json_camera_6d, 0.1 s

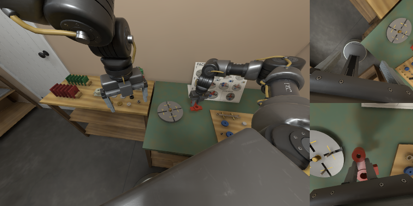R 290 8 747, 1 65 76, 99 -10 8, 22. L -93 0 376, 0 66 76, 92 -30 26, 110. Base. Camera 673, 0 -65 -76
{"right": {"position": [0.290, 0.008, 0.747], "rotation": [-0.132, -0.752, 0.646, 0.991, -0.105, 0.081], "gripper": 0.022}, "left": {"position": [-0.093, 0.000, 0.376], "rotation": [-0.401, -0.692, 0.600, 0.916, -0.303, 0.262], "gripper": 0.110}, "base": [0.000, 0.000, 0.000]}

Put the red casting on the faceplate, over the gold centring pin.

{"right": {"position": [0.230, -0.001, 0.752], "rotation": [-0.167, -0.748, 0.642, 0.986, -0.128, 0.108], "gripper": 0.000}, "left": {"position": [-0.093, 0.001, 0.376], "rotation": [-0.401, -0.693, 0.600, 0.916, -0.304, 0.261], "gripper": 0.110}, "base": [0.000, 0.000, 0.000]}
